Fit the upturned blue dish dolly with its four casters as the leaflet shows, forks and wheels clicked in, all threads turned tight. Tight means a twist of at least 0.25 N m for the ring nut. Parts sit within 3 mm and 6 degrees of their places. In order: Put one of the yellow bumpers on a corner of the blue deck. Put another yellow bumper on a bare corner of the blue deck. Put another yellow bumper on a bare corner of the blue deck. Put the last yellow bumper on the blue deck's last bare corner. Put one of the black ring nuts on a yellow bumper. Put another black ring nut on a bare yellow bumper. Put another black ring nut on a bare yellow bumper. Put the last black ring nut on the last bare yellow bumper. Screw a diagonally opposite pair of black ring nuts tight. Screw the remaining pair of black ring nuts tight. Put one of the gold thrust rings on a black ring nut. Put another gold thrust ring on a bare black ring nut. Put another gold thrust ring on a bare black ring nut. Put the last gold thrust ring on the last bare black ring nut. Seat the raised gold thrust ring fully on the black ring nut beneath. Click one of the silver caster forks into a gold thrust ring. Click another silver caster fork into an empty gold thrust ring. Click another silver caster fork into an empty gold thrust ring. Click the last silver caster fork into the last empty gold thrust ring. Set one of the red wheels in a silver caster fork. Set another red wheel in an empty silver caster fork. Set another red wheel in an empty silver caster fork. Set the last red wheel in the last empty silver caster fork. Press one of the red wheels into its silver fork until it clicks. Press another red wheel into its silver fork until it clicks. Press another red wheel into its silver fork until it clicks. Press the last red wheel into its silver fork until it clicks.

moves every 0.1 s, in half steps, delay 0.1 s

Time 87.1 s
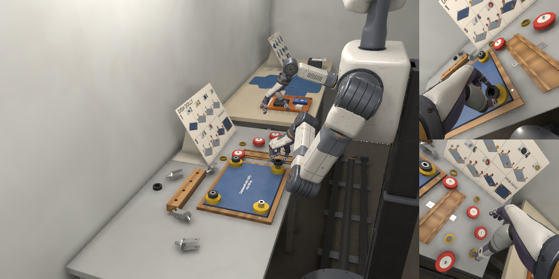C526 R573665663523597491410524536096t515488623i521606624m504606625r487607622l472604602e662635648 L563694588500600500594500466020t515478624i515432625m507455563r490457556l478458551e566664500

L500512500e482492500
L500512500e482492500
L500512500500502498500e484492500
L500508500e486496501
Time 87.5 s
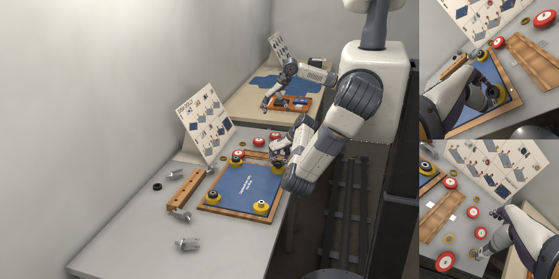C526 R573665664523597491410524536096t515488623i521606624m504606625r487607622l472604602e662635648 L563696588500600500594500466020t515478624i515432625m507455563r490457556l478458551e563663500

L500504500e492498501
hold
hold
hold
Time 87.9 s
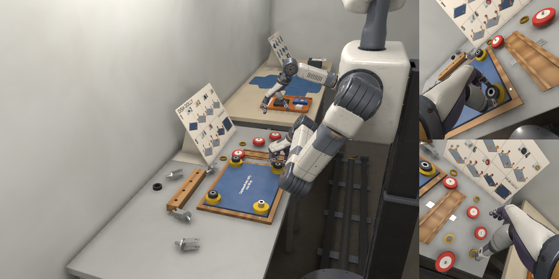C526 R573665664523597491410524536096t515488623i521606624m504606625r487607622l472604602e662635648 L563697588500600500594500465020t515478624i515432625m507455563r490457556l478458551e562662500

Lt501490498i502509498
Lt500501500i500501500
Lt500502500i500498500
Lt500504500i499496500
Lt500504500
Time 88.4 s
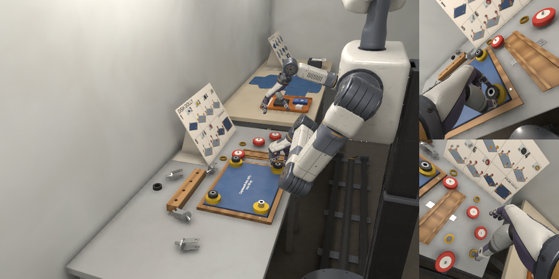C526 R573665664523597491410524536096t515488623i521606624m504606625r487607622l472604602e662635648 L563697588500600500594500465022t515480624i515430626m507455563r490457556l478458551e562662500

Lt500503500i500498500
Lt501500500i500498500m500501504r500501504l500501502
Li501498500m500501506l501503503
Lr500502507l501502505
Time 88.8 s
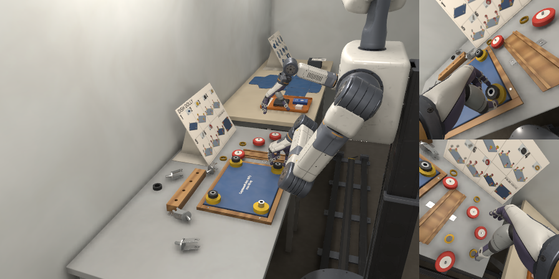C526 R573665664523597491410524536096t515488623i521606624m504606625r487607622l472604602e662635648 L563697588500600500594500465026t515483624i514426626m507456565r490458558l478459552e562662500

Lt500499500m499500506l500501503
Lm499500506r500500504l500500502
Lr500500502l500500502
Lm500500502r500500502
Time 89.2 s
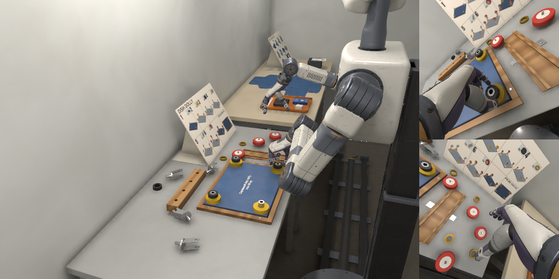C526 R573665664523597491410524536096t515488623i521606624m504606625r487607622l472604602e662635648 L563697588500600500594500465026t515481624i515425626m506456572r490459563l478461556e562662500

Lm500500501
L498500498500498500500r500500502l501500502 B500500499
L496500496 B500500497
L495500493500498500500 B500500494
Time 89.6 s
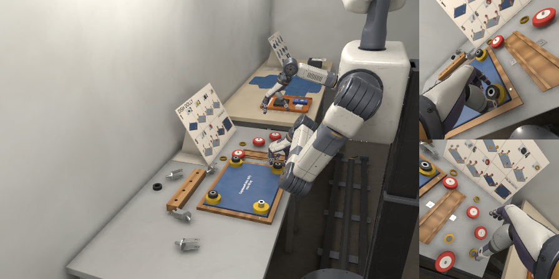C526 R573665664523597491410524536096t515488623i521606624m504606625r487607622l472604602e662635648 L563697588500600500594500465026t515481624i515425626m506456574r490459565l479461558e562662500

L493500491500496500500 B500500491
L491500489r500501500 B500500489
L487500487500494500500 B500500487
L486500484500494500500 B500500485
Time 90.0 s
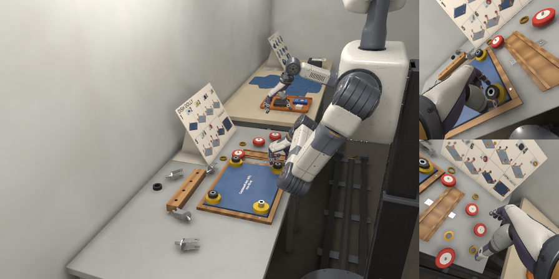C526 R577665665522597490411524538096t515488623i521606624m504606625r487607622l472604602e665635647 L563697588500600500594500465026t515481624i515425626m506456574r490460566l479461559e561663500

L484500482500492500500 B500500483
L484500482500492500500 B500500482
L482500480500490500500 B500500480
L480502478500490500500 B500500478
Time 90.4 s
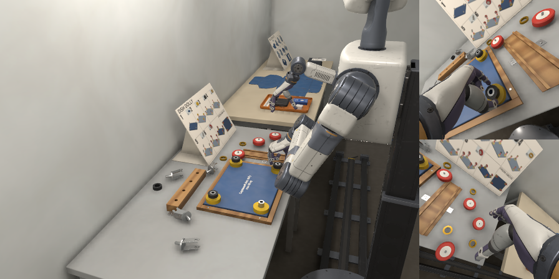C526 R584665668522597489413524543096t515488623i521606624m504606625r487607622l472604602e671635646 L563697588501600500594500465026t515481624i515425626m506456574r490460566l479461559e559663501

L478502476500490500500 B500500477
L478500476500490500500 B500500477
L479498474500490502500e488498483 B500500476
L479500474500490502500 B500500476
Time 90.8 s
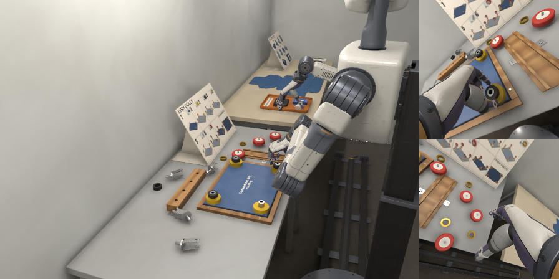C526 R595665671521597488416524549096t515488623i521606624m504606625r487607622l472604602e681635642 L563697588500600500594500465026t515481624i515425626m506456574r490460566l479461559e556664503

L477500473500490500500 B500500475
L476500475498490500500 B500500475
L478500476498490500500 B500500476
L478500476500490500500 B500500476
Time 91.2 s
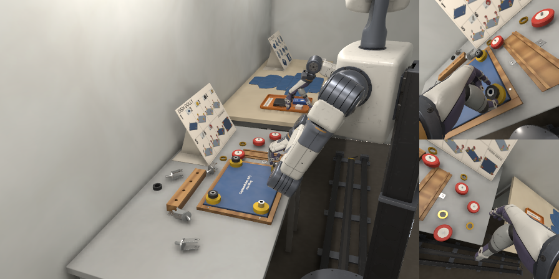C526 R605665673520597486420524555096t515488623i521606624m504606625r487607622l472604602e689635638 L564697588500600499593500464026t515481624i515425626m506456574r490460566l479461559e553664505

L478500476500490500500 B500500477
L480500478500490500500 B500500478
L480500478500490500500 B500500480
L482500480500492500500 B500500482
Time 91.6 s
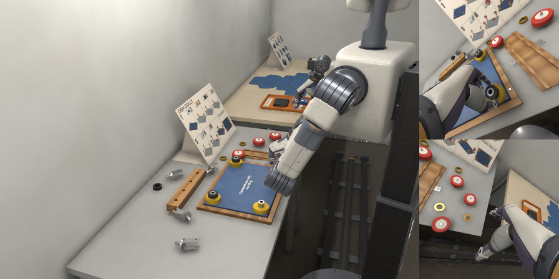C526 R614665674519597485423524559096t515488623i521606624m504606625r487607622l472604602e695635635 L564697588500600500594500465026t515481624i515425626m506456574r490460566l479461559e551664505

L484500482500492500500 B500500483
L486502484500494500500 B500500485
L487500487500494500500 B500500487
L491500489500496500500 B500500489
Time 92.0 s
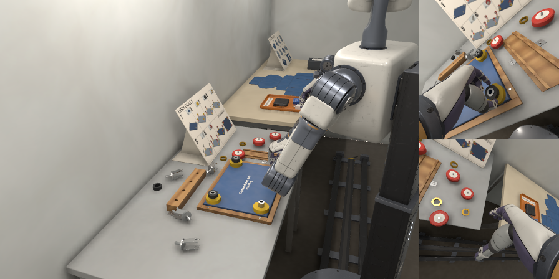C526 R621665675518597484426524563096t515488623i521606624m504606625r487607622l472604602e700635632 L563697588500600500594500465026t515481624i515425626m506456574r490460566l479461559e550664506

L493500491500496500500 B500500491
L495500493 B500500494
B500500497
hold
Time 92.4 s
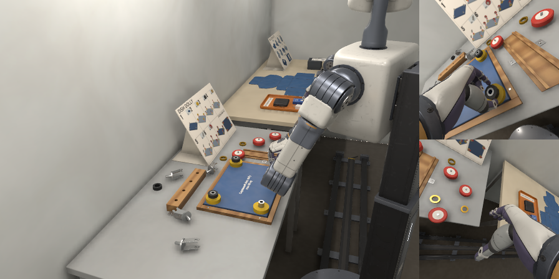C526 R624665675518597484428524565096t515488623i521606624m504606625r487607622l472604602e703635630 L564697588500600500594500465026t515481624i515425626m506456574r490460566l479461559e549664507

hold
Le508504497
Le532514487
Le556522480
Le573526475
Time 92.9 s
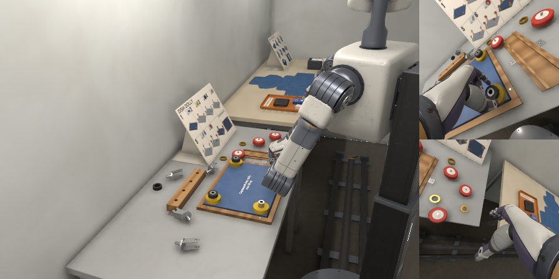C526 R624665675518597484428524565096t515488623i521606624m504606625r487607622l472604602e703635630 L563697588500600500593500464026t515481624i515425626m506456574r490460566l479461559e550665506

Le579524476
L500500500e583520478
Le562512484
hold
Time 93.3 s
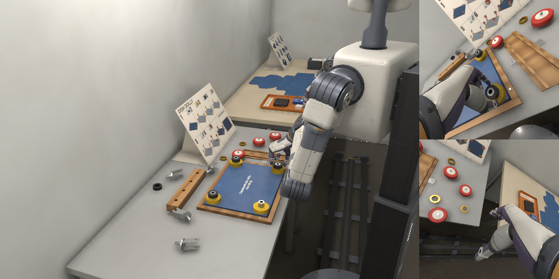C526 R624665675518597484428524565096t515488623i521606624m504606625r487607622l472604602e703635630 L564697588501600500593499464026t515481624i515425626m506456574r490460566l479461559e565670501

hold
hold
L482480496500498500500t500503500i500497500
L463462490500496500500
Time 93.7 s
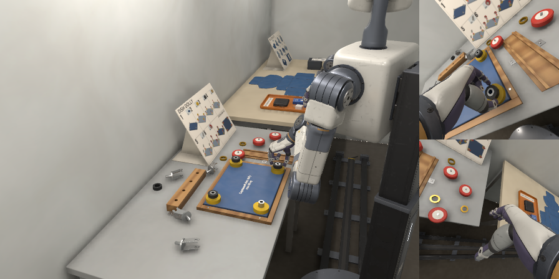C526 R624665675518597484428524565096t515488623i521606624m504606625r487607622l472604602e703635630 L564697588500600500593500464026t515481624i515425626m506456574r490460566l479461559e569670500

L423464484500492500500t500503500
L394486479500490500500
L372502477500488500500
L370504476500490500500e440486474
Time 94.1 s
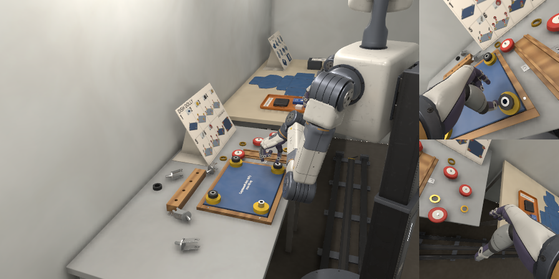C526 R625665675518597484428524565096t515488623i521606624m504606625r487607622l472604602e703635630 L551691586500600500595500469030t515484624i515422626m506456574r490460566l479461559e563669499

L370502476500488500500e440484476
L370502474500488500500e442482478
L372502475500488500500e448482480
L370504474500490502500
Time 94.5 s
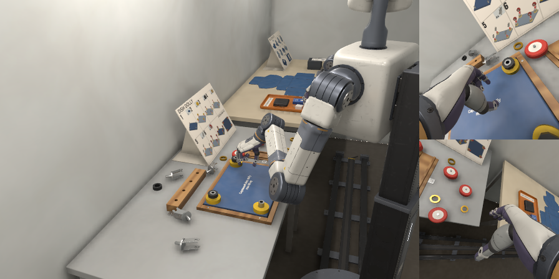C526 R624665675518597484428524565096t515488623i521606624m504606625r487607622l472604602e703635630 L526692581501600500597499476030t515484624i515422626m506456574r490460566l479461559e552667495

L372502477502490502500
L370504476500488502500
L370502476500488500500
L370504476500488500500
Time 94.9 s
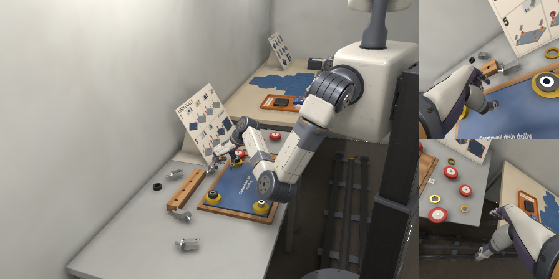C526 R624665675518597484428524565096t515488623i521606624m504606625r487607622l472604602e703635630 L501693577500600500599500483030t515484624i515422626m506456574r490460566l479461559e543663492

L370502474502488502500e449472503
L372504475502488502500e449470507
L372502477500490502500
L372502477500490500500
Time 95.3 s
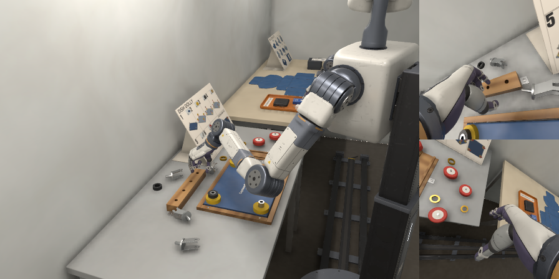C526 R624665675518597484428524565096t515488623i521606624m504606625r487607622l472604602e703635630 L473694572500600500600500492030t515484624i515422626m506456574r490460566l479461559e532656495

L370502476500490502500
L372502475502488502500
L384502478500490502500
L401502482500490500500
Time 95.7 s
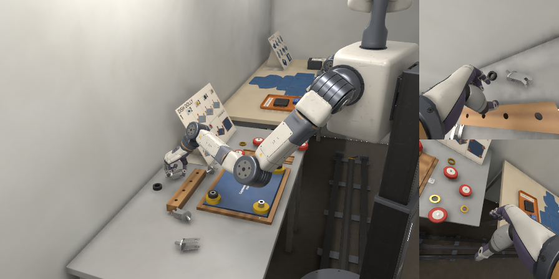C526 R624665675518597484428524565096t515488623i521606624m504606625r487607622l472604602e703635630 L449694567500600500600500499030t515484624i515422626m506456574r490460566l479461559e523649501

L425502488
L445502490500494502500
L468500495
hold
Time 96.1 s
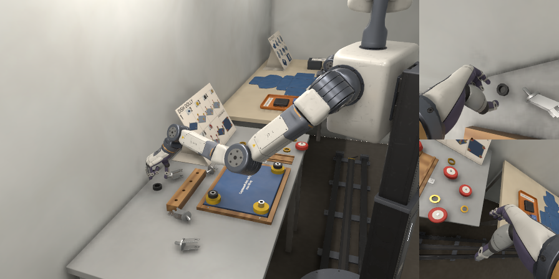C526 R624665675518597484428524565096t515488623i521606624m504606625r487607622l472604602e703635630 L435695565500600500600500503030t515484624i515422626m506456574r490460566l479461559e518643507

hold
hold
hold
L500506504500514500500
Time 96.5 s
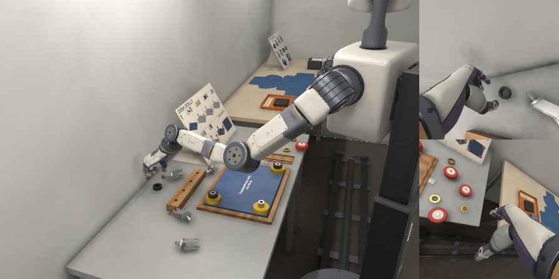C526 R624665675518597484428524565096t515488623i521606624m504606625r487607622l472604602e703635630 L434694565500600500600500503030t515484624i515422626m506456574r490460566l479461559e518643507

L499512506500530500500
L499518508500544500500
L499518510500548500500
L501518512502550500500
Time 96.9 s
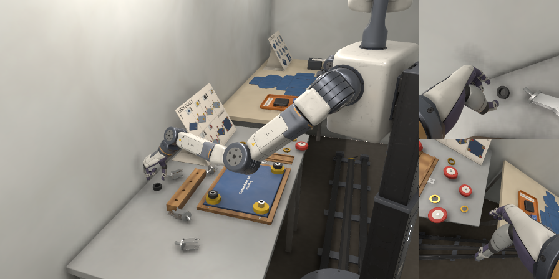C526 R624665675518597484428524565096t515488623i521606624m504606625r487607622l472604602e703635630 L434696566500600500599500487030t515484624i515422626m506456574r490460566l479461559e518644504

L501516510502548500500
L501516508500544500500
L499516508500538500500
L499524506500528500500
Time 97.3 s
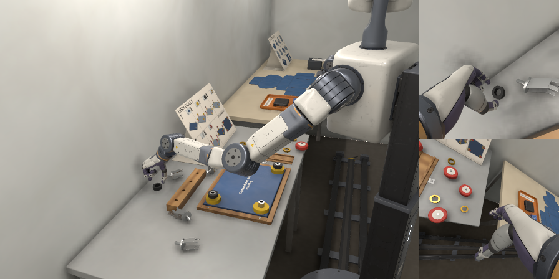C526 R624665675518597484428524565096t515488623i521606624m504606625r487607622l472604602e703635630 L434700568500600500589500454030t515484624i515422626m506456574r490460566l479461559e516642502

L500532504502518500500
L502534502500510500500
L500528502
L500518502
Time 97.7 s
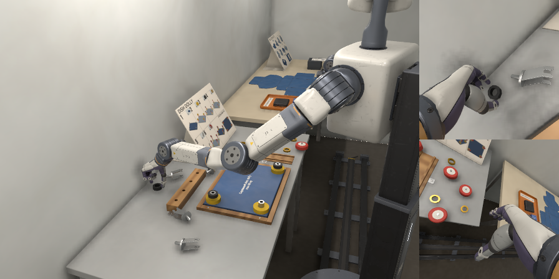C526 R624665675518597484428524565096t515488623i521606624m504606625r487607622l472604602e703635630 L434705568500600500583500445030t515484624i515422626m506456574r490460566l479461559e516642503

hold
hold
hold
Lt500487500i500512500
hold
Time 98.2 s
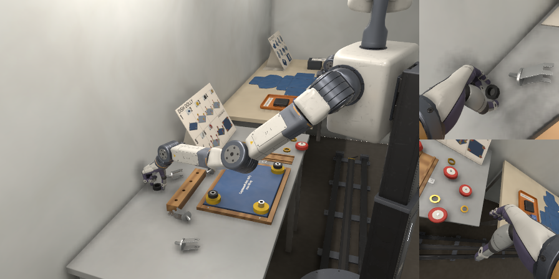C526 R624665675518597484428524565096t515488623i521606624m504606625r487607622l472604602e703635630 L434707569500600500583500444030t515484624i515422626m506456574r490460566l479461559e516642504

Lt500498500i500504500
Lt501495498i501506498m500500499r500500499
Lt501487497i502513496m500500497r500500497l500500498
Lt501480495i502518495
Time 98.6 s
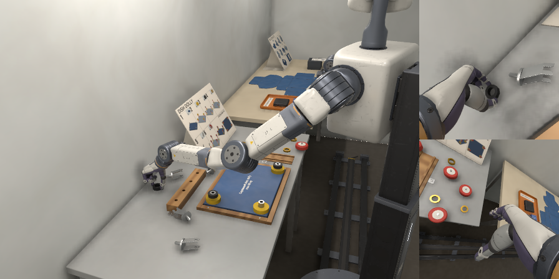C526 R624665675518597484428524565096t515488623i521606624m504606625r487607622l472604602e703635630 L434707569500600500583500444021t515478624i515429626m506456574r490460566l479461559e516642504

Lm500500497r500500497l501500497
Lm500500497r500500497
Lm500500497r500500497l501499498
Lt502482496m500500497r500500497l500500498
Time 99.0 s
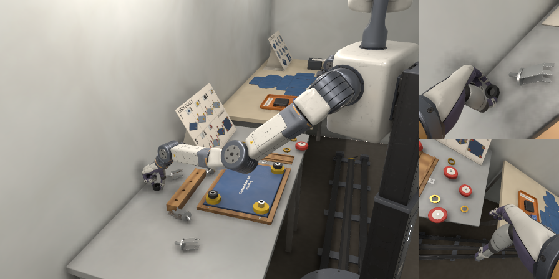C526 R624665675518597484428524565096t515488623i521606624m504606625r487607622l472604602e703635630 L434707569500600500583500444018t515476624i515430625m506456569r490460562l479461556e516642504

Lm500500497r500500497l500500498
L502494500m500500497l500500498
L504468498500502500500m500500497r500499497l500499498
L511442493500508500500e493496455
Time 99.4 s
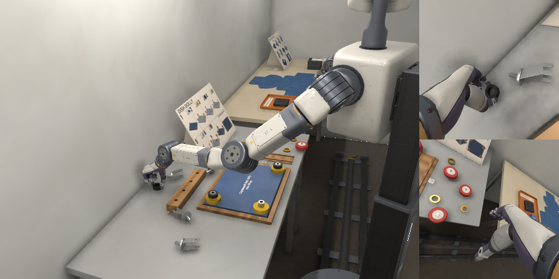C526 R624665675518597484428524565096t515488623i521606624m504606625r487607622l472604602e703635630 L434707569500600500583500444018t515476624i515430625m506456566r490460559l479460553e516642504

L544434481502530500500m500499498l500499498e499502415
L582446464500554500500
L611456455500570500500m500499498r500499499l500499499
L617460454500576500500
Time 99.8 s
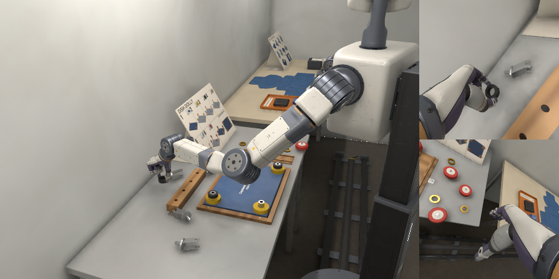C526 R624665675518597484428524565096t515488623i521606624m504606625r487607622l472604602e703635630 L447694563499600500564500423019t515476624i515430625m506455563r490459557l478459551e517642484

L621466454500578498500
L621472454500578498500r499498499
L622476452500580498500
L622476450500580498500
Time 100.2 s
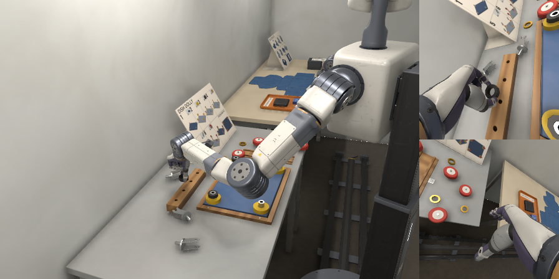C526 R624665675518597484428524565096t515488623i521606624m504606625r487607622l472604602e703635630 L470689554499600500518500402019t515476624i515430625m506455562r490457556l478459551e520638464

L622480452500580498500
L622484452500580498500
L622490452500580498500
L622494450500580498500
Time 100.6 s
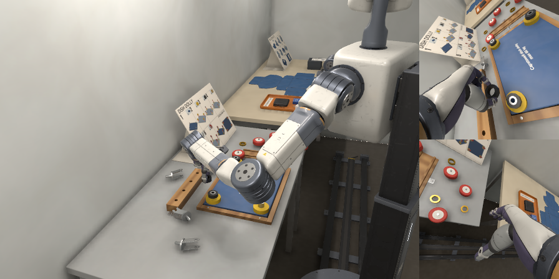C526 R624665675518597484428524565096t515488623i521606624m504606625r487607622l472604602e703635630 L490685546498600500473500404019t515476624i515430625m506455562r490457556l478459551e522633455

L624498451500582498500
L624500451500582498500
L624504453500580498500
L619508454498578498500
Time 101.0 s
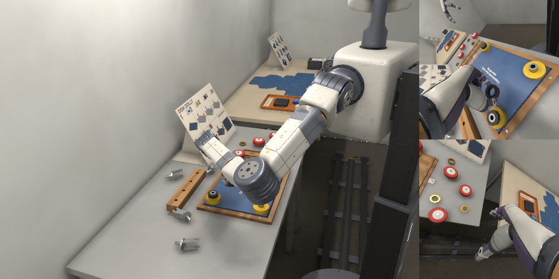C526 R624665675518597484428524565096t515488623i521606624m504606625r487607622l472604602e703635630 L513685537499600501428500430019t515476624i515430625m506455562r490457556l478459551e523628448

L609512457498572498500
L594510464500562498500
L574508469500550498500
L554506480500536498500
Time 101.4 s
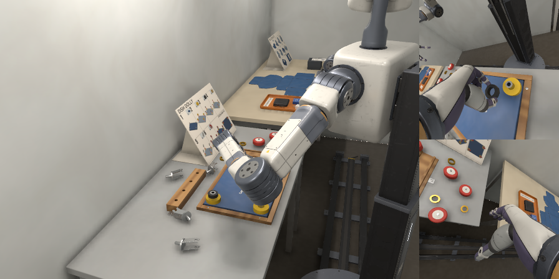C526 R624665675518597484428524565096t515488623i521606624m504606625r487607622l472604602e703635630 L533687529499600501405500469019t515476624i515430625m506455562r490457556l478459551e524627446

L529504489500520500500
L513502495
hold
L500500500498500498500
